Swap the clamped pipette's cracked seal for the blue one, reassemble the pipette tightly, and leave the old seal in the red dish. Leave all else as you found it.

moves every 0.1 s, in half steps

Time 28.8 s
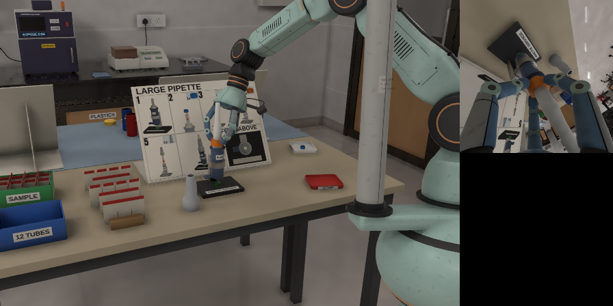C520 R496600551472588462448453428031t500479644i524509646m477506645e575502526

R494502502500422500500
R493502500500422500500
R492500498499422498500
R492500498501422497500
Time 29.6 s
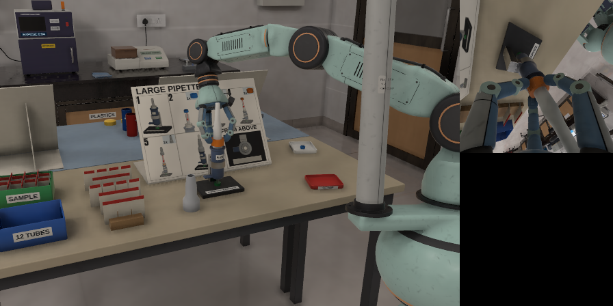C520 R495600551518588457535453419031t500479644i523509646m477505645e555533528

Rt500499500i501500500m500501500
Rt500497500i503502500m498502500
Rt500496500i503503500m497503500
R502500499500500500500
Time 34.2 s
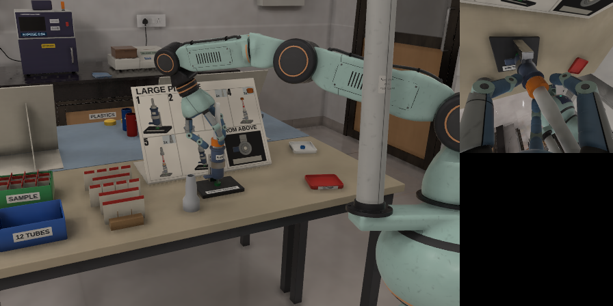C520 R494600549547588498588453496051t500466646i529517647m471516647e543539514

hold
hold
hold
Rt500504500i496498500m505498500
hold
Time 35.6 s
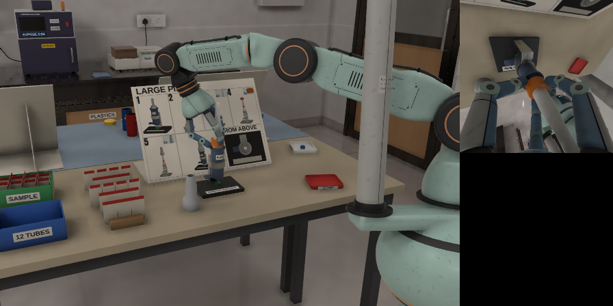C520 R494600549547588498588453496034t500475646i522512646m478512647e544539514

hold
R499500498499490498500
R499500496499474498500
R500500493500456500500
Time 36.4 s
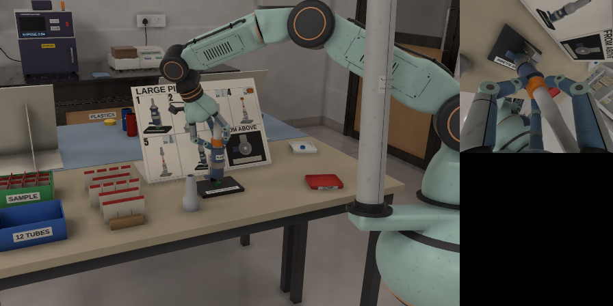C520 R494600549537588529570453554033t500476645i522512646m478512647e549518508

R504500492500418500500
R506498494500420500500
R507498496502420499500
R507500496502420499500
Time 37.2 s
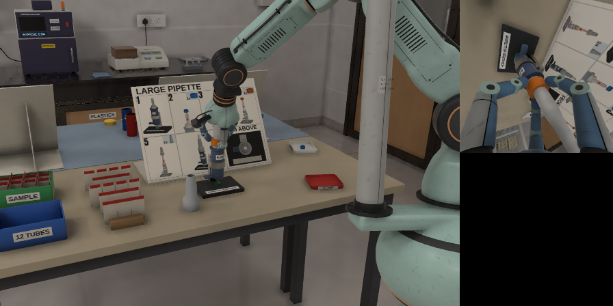C520 R496600548486588545473453584033t500476645i522513646m478512646e570492504

R508498502500420500500
R507498503500424500500t500504499i489493495m514495495
R505498504500432500500
R505498504500438500500m514496495
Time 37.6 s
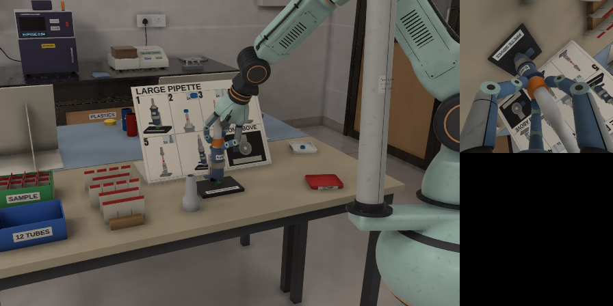C520 R496600548465589530432454557034t500476645i521512646m477512647e580487507

R505498504500446500500
R503498505500454500500
R503500505502458499500
R503500505503456501500
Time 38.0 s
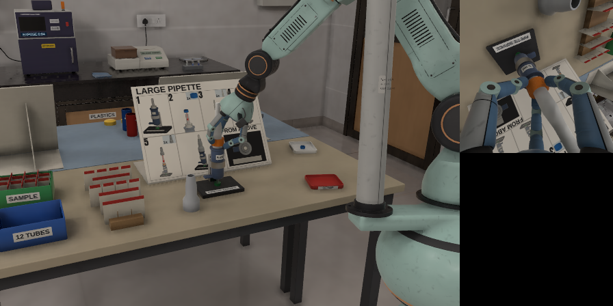C520 R497600549457589516417454530033t500476645i522512646m478513647e583486510

R502500506500452500500m514495494
R502500506500450500500
R501498504500446500500i489494495
R500498507500436500500
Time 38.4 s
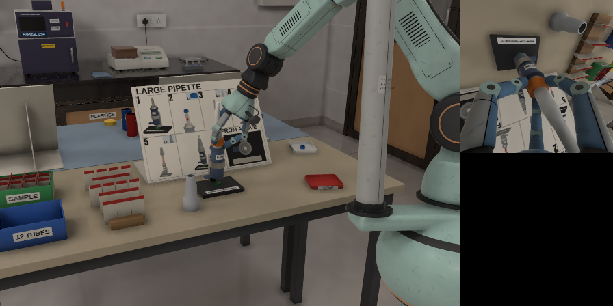C520 R497600549454589498411454496033t500476645i522512646m478513647e584488515

R498500508500424500500i488494495
R498500508500418500500
R497500507500420500500
R497500507500420500500
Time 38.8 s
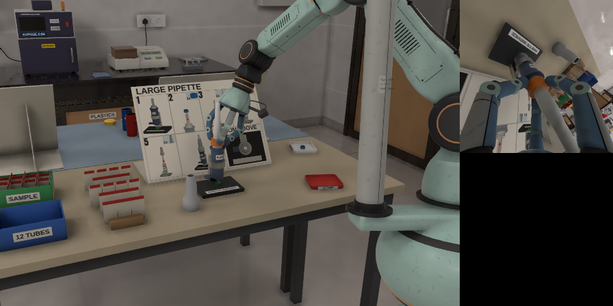C520 R496600550463589472429454447033t500476645i522512646m478512646e580496522

R494500506500418500500
R494500506498418501500m514496495
R493500504498418501500
R494500502500420500500
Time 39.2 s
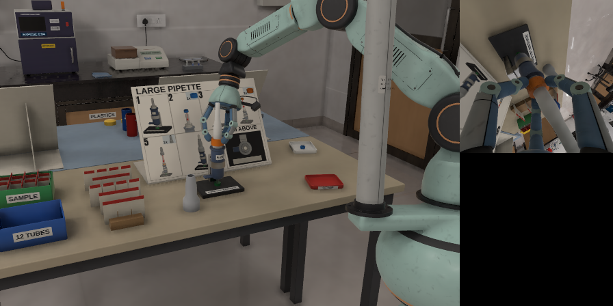C520 R496600551486588455473453416033t500477645i522512646m478512647e570510529

R494500502500422500500i488495495
R493500500500420500500m514497495
R493500500500424500500
R494500499500438500500m515497494
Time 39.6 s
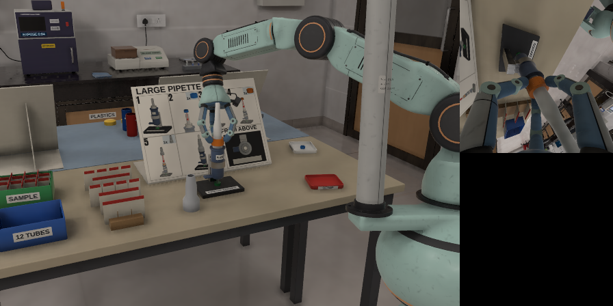C520 R495600551513588455524453415033t500477645i522512646m478512647e558527529

R496500498500456500500t500502499i491496497m511497496
R499500498500476500500t500501500i497499499m504499499
Rt500499500i501501500m499500500
Rt500497500i503502500m497502500
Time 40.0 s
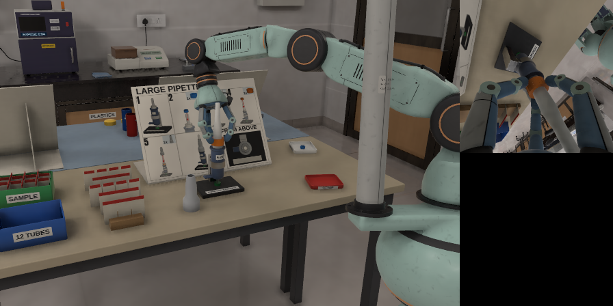C520 R495600551519588457537453420035t500476645i523513647m476512647e554534528

Rt500495500i504502500m497503500
Rt500496500
Rm497502500
Rt500498501i501501500m498501500
R500500500500502500500t500495501i503502500m497502500
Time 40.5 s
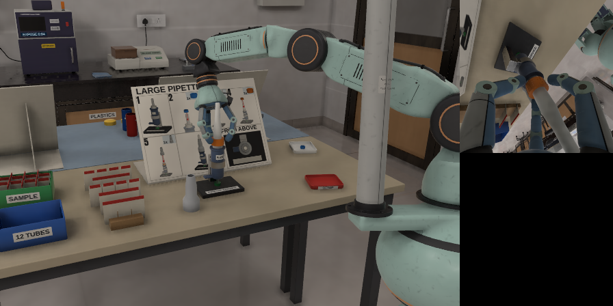C520 R495600550519588457537453420044t500471645i526515647m473515647e554534528

R502500503500522500500i503502500
R503502505500546500500
R508500504498572501500i501501500
R511498502499594503500
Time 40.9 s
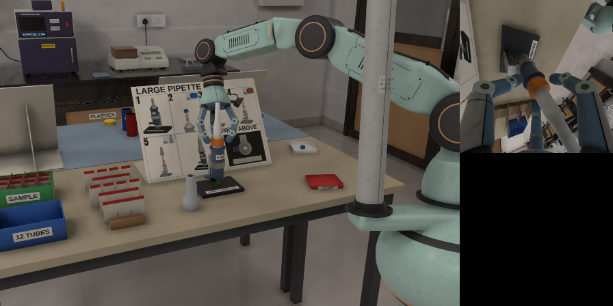C520 R495600551505588453509453412051t500467646i529517647m471517647e560524530

R513498498501604502500
R512498497500606500500
R511498495498606501500
R510498493501604502500
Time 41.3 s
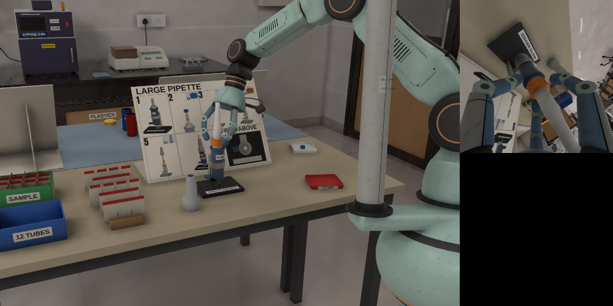C520 R496600550470588464443453432051t500467646i529517647m471517647e575502526

R509498492500604500500
R505498489500602500500
R503500491500588500500
R502500492500572500500
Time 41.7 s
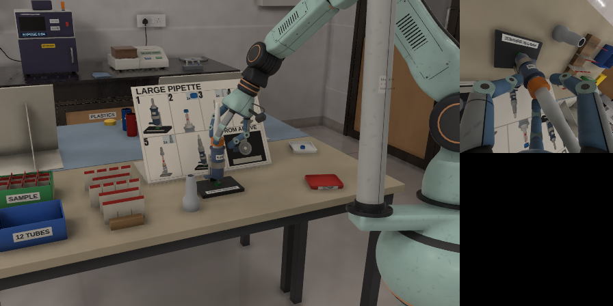C520 R497600549454588494412453488051t500467646i529517647m471517647e584490517

R500500493500564500500
R498500494500556500500
R496498493501548502500
R497500495500546500500
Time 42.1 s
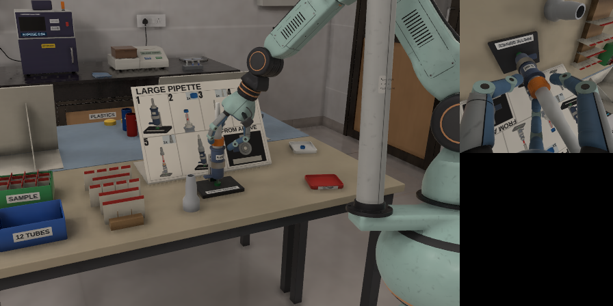C520 R497600549455588514415453526051t500467646i529517647m471517647e584486511

R497500495498544501500
R497502495498544501500
R497500495500550500500
R495500496500558500500
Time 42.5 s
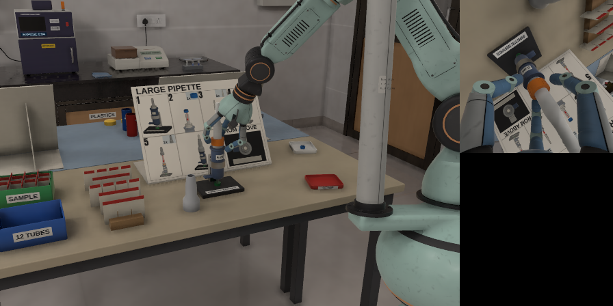C520 R497600548461588526427453550051t500467646i529517647m471517647e581486508

R493498497500560500500
R493500497500570500500
R491500497500590500500
R489500498500602500500
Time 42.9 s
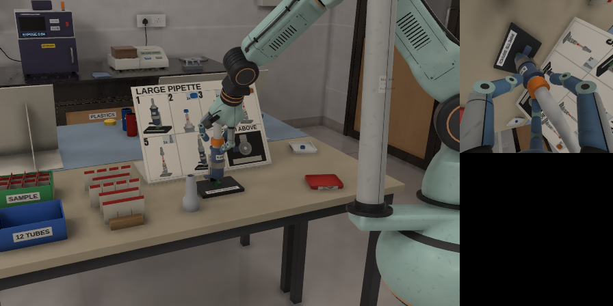C520 R496600548483588544468453582051t500467646i529517647m471517647e573490504

R489500498500606500500
R488502500500606500500
R488502503500606500500
R489502505500604500500
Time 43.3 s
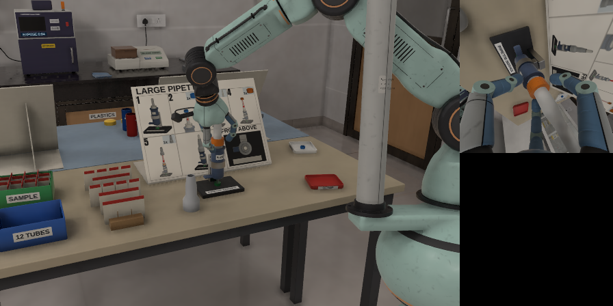C520 R494600548519588542537453580051t500467646i529517647m471517647e558504504

R493502507500604500500
R495502511500604500500
R496502512499606498500
R498502511499594498500
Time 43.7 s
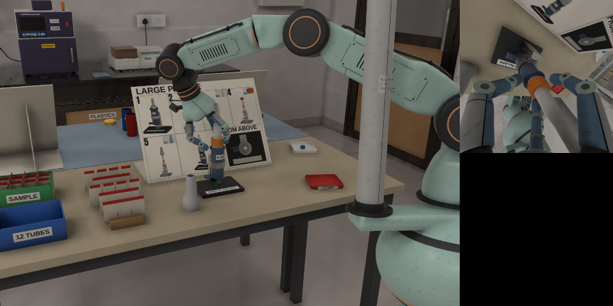C520 R493600549544588515583453529051t500467646i529517647m471517647e546526510

R503500508500572500500
R506498506500548500500
hold
R501502502500504500500
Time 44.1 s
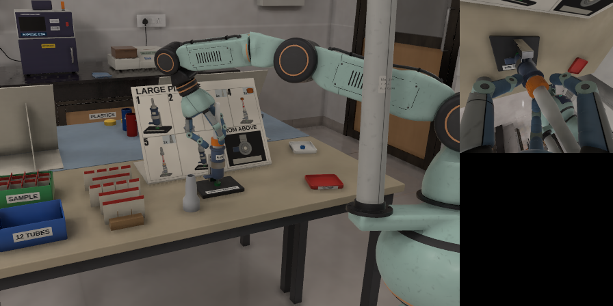C520 R494599549547588498588453496051t500467646i529517647m471517647e543539514

hold
hold
Rt500504501i495497500m505497500
hold
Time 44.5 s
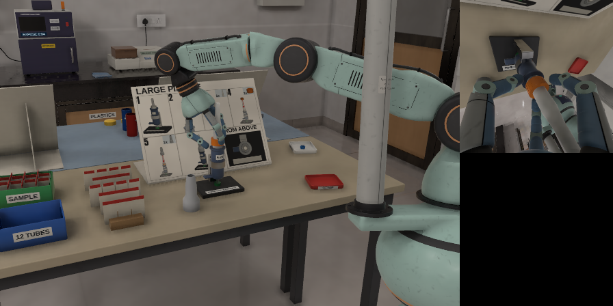C520 R494600549547588498588453496047t500469647i527516647m473515647e544538514

Rt500505500m505497500
Rt500506500i495497500m505497500
Rt500506500i495497500m505497500
Rt500506500m505497500
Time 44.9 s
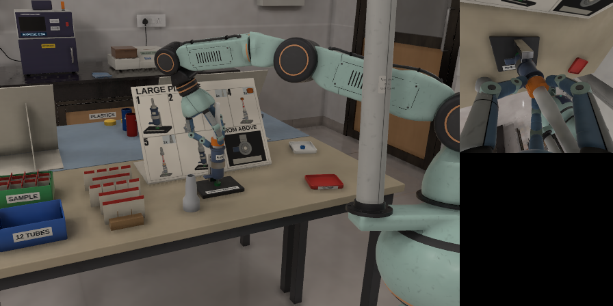C520 R494599549547588498588453496035t500475647i523513647m477513648e544538514

Rt500506499i500500499m501500499
Rt500504498i495497498m506497497
Rt500507497i490494496m510494495
Rt500509496i486492494m514492494
R500500500499492498500
R502500499499476498500i488494495
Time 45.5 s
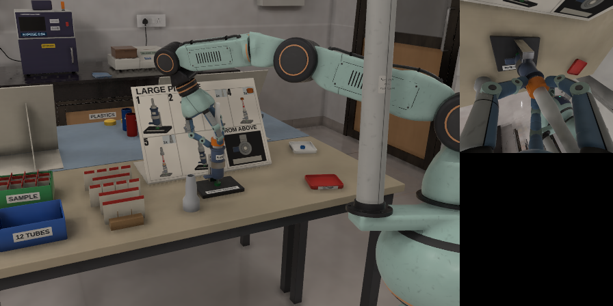C520 R494600549547588500588453500034t500476647i521513646m477512647e543538514

R502500496500458500500m514494495
R503500493502436499500
R503500493502424499500
R504500492500420500500
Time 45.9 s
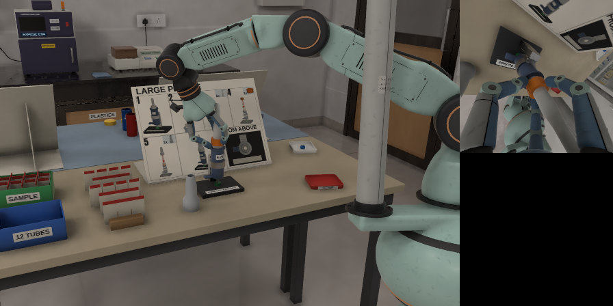C520 R494600549543588519581453536034t500476646i521513646m477512647e547523509

R506500494499420498500
R507500496501420497500
R507500496502418499500
R508500497500418500500i490493495m515495494
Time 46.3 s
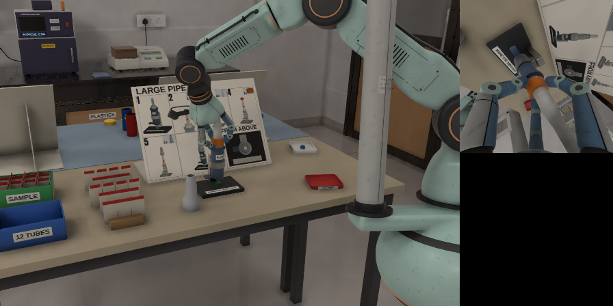C520 R495600548521588542539453579034t500476646i521513647m477512647e555506504

R509500499500420500500
R509500499502422499500
R507500500502420499500
R508500502500420500500
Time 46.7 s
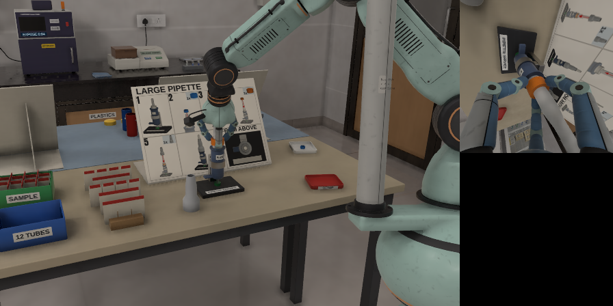C520 R496600548494588547487453587034t500476646i522512646m478512647e567494503

R509500503500420500500
R508500504500418500500
R506498506500422500500
R506498506503432501500
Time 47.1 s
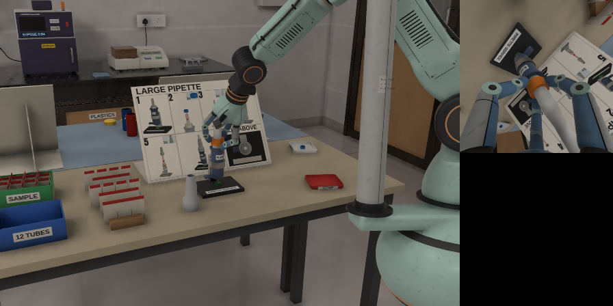C520 R497600548469588535441453566034t500476646i522512647m478513647e578487506

R503500505503438501500i488493495
R503500505500444500500
R503498505500450500500t500506498i487492495
R502500506502456499500i487493495
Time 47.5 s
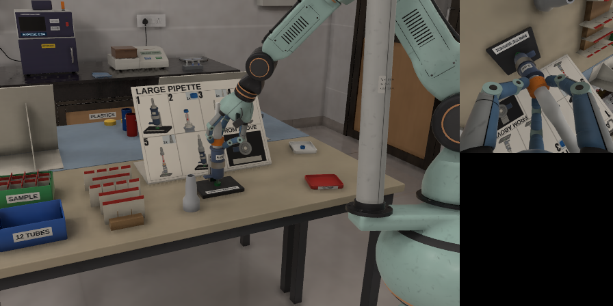C520 R497600549458588520420453537032t500478646i523513647m479513647e583486510

R502500506502456499500
R502500506500452500500
R502500506500450500500
R501500504501448502500
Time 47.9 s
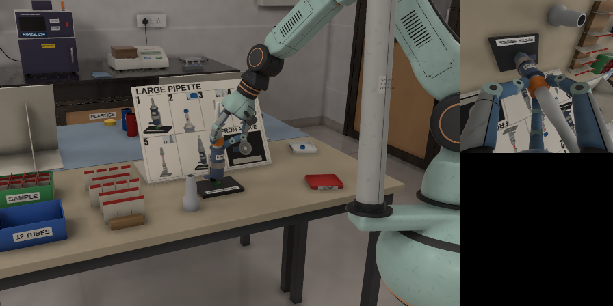C520 R497600549453588504412453507032t500479646i523513647m479513647e584487514

R500500507500438500500
R498500508502426499500
R498500508500420500500
R497500507500418500500t500505498i486494494m515495494
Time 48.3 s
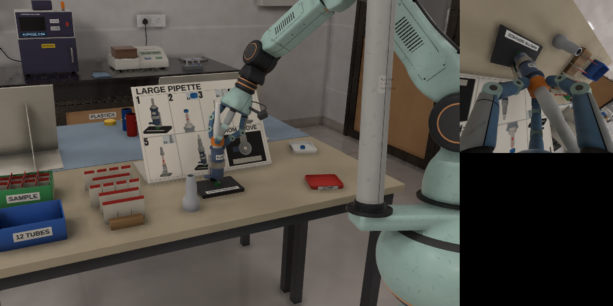C520 R497599550458588478422453459032t500479646i522513647m479512647e582493520

R496500508500418500500
R496500505500420500500
R496500505500420500500
R495500503500420500500
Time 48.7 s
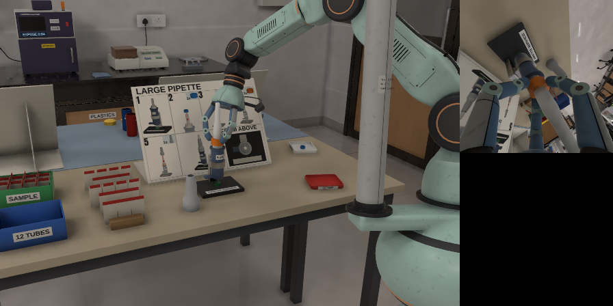C520 R496599551479588458460453421032t500479646i522514647m478512647e573505527

R494500502500420500500
R494500502500422500500t500504499i488494495m514497494
R493500500500422500500i487493494m516497493
R494500499500422500500
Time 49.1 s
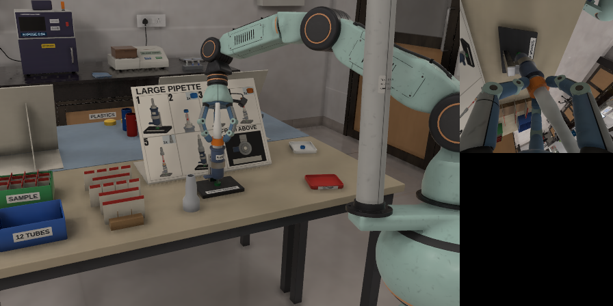C520 R495599551502588453505453412032t500478646i522514647m478513647e561522530

R496500498500434500500i488493495m515497495
R499500498500454500500t500504499i490495496m512497496
R500500500500476500500t500501500i496498499m505499499
R502500499499492498500t500499500i501501500m500501500
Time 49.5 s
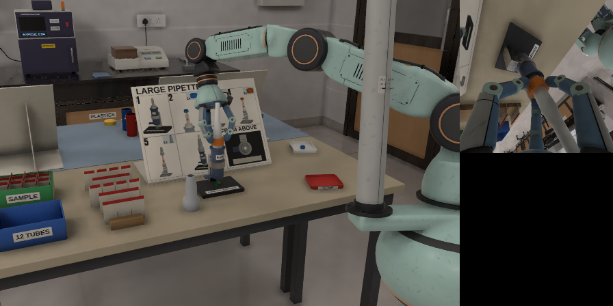C520 R495599551519588457537453420034t500478646i522514647m477513647e554534528

Rt500497500i503502500m498502500
Rt500495500i505502500m497503500
Rt500493500i505502500m496503499
R500500500t500494500i503501500m497502499
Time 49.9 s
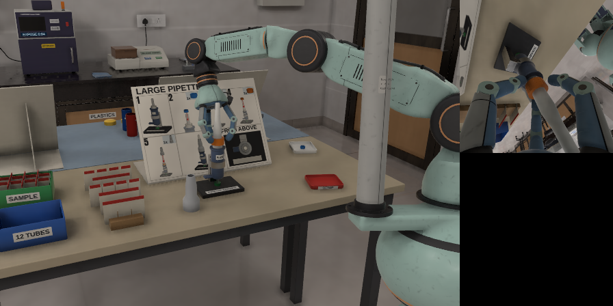C520 R495599551520588457537453420045t500471646i527516647m473515647e554535528

Rm499501499
R500502500500502500500t500496500i503501500m498501500
R501502502500520500500
R503500505500544500500i502501500
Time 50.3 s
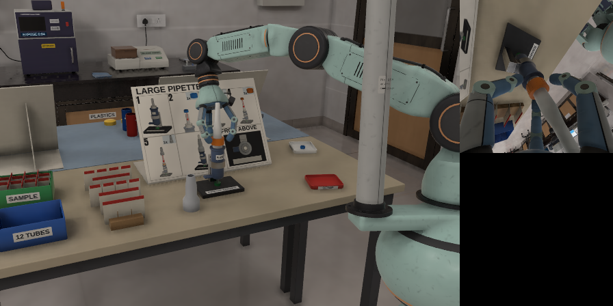C520 R495600551515588455528453416051t500467646i529517647m471516647e555533528

R506500506501570502500
R509500503499592503500
R513498498499604503500
R512496497500604500500
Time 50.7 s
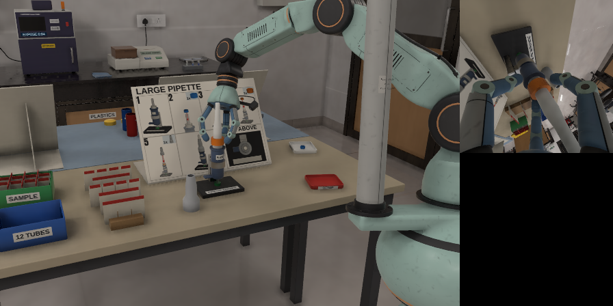C520 R496600551482588456467453418052t500466646i530517647m471517647e568513529

R511496495500604500500
R510498493501604502500
R509500492501606502500
R507500488500602500500
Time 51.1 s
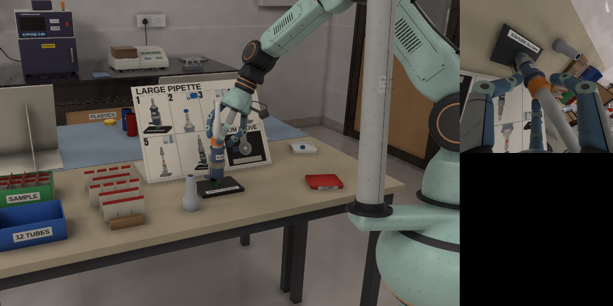C520 R497600550457588482419453466052t500466646i530517647m471517647e581494522

R503498491500588500500
R500500493500572500500
R500500493500564500500
R498500494500558500500
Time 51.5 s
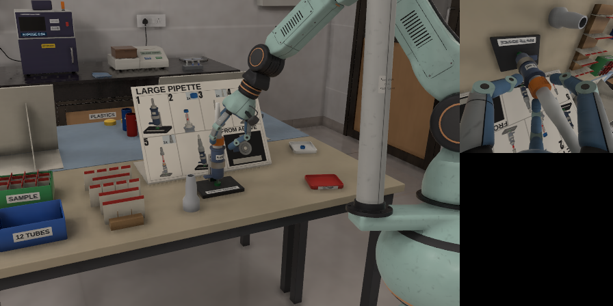C520 R498600549454589508413453514052t500466646i530517647m471517647e584487514

R497498495501550502500
R497500495498544501500
R498500494498542501500
R498502494500544500500
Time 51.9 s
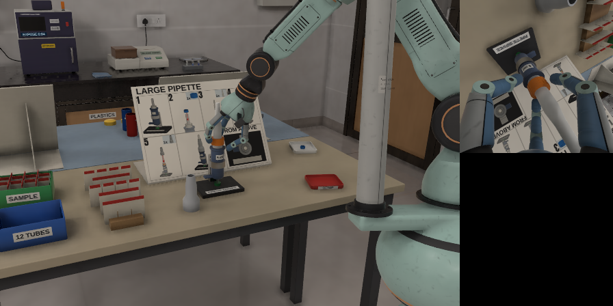C520 R497600548459588522422453542052t500466646i530517647m471517647e583486510

R497500495500550500500
R495500496500558500500
R493500497500562500500
R493500497500568500500
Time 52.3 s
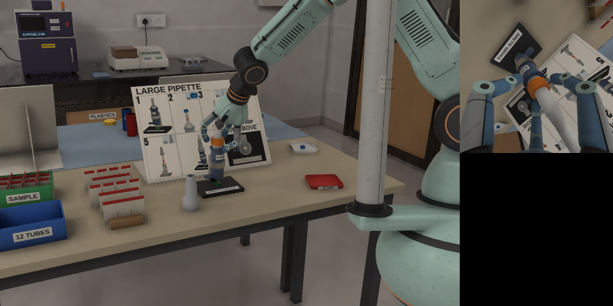C520 R497600548472588538447453571052t500466646i530517647m471517647e579487506

R491500497500586500500
R489500498500600500500
R487500499500604500500
R488500500500604500500
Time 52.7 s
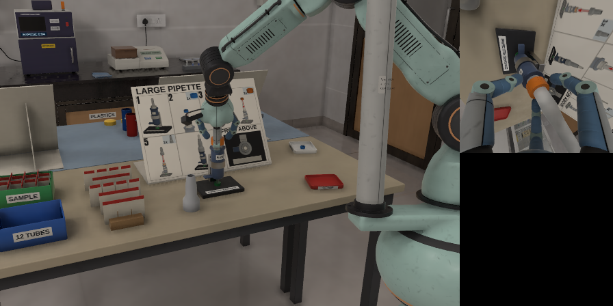C520 R495599548505588547509453588052t500466646i530517647m471517647e566495503

R489502502500606500500
R489502505500606500500
R491502508500604500500
R495502511500606500500
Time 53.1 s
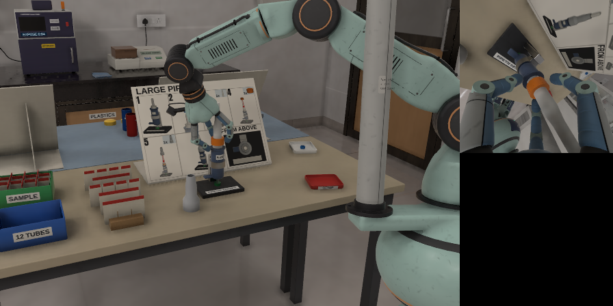C520 R494599548537588528570453554052t500466646i530517647m471517647e551513506

R496502512500602500500
R498502511500594500500
R501500509499576498500
R504500507499550498500
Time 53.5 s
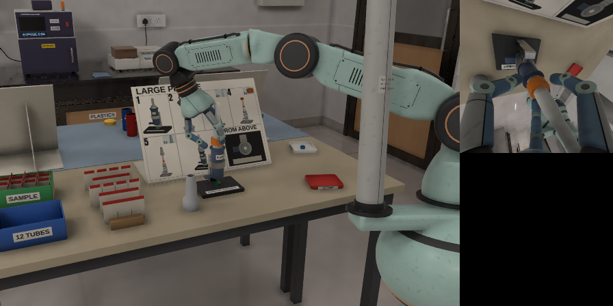C520 R494599549547588501588453502052t500466646i530517647m471517647e544536513

R505500504500524500500
hold
hold
hold
Rt500505500i495497500m505497500
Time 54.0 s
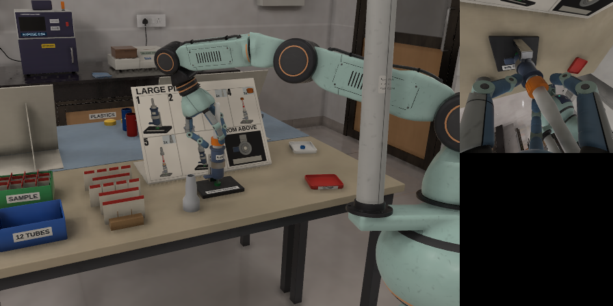C520 R494599549547588498588453496052t500466646i530517647m471517647e543539514

hold
Ri495497500m505497500
Rt500505500i495497500m505497500
Ri495497500m505497500
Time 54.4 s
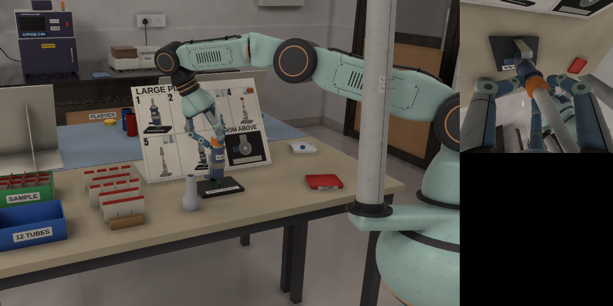C520 R494599549547588498588453496039t500472646i524514647m476513647e543539514

Rt500504500i495497500m502499500
Rt500504500i499500499m500500499
Rt500501499i497498498m504498498
Rt500505498i492496497m509495497
Rt500508497i488493495m513493495
R500500500500494500500t500509497i487493495m513492495
